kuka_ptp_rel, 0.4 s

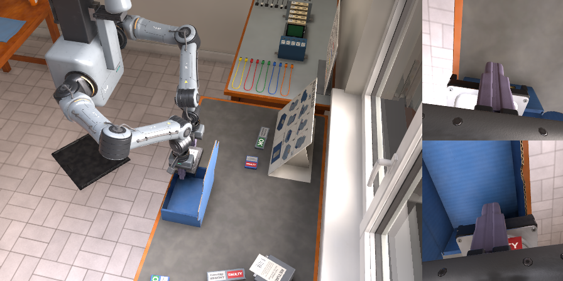R joints 104 42 -122 109 -66 3 65, 451 -242 870, -1 -1 -100, -100 1 1, 0. L joints 96 -5 -112 80 -70 10 86, 453 -67 869, 0 2 -100, 100 0 0, 0. Torso joints 382. Base. Camera 813 -1283 2310, -15 65 -74, 97 22 0

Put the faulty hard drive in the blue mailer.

R: PTP_REL {A1 -0.03, A2 -0.06, A3 0.03, A4 -0.01, A5 0.02, A6 0.00, A7 0.06}
R: GRIP(0.2)
L: PTP_REL {A1 0.01, A2 0.07, A3 -0.01, A4 0.08, A5 -0.01, A6 -0.02, A7 0.00}
SET_base({forward 0.0, left -12.0, turn_left 0.00})
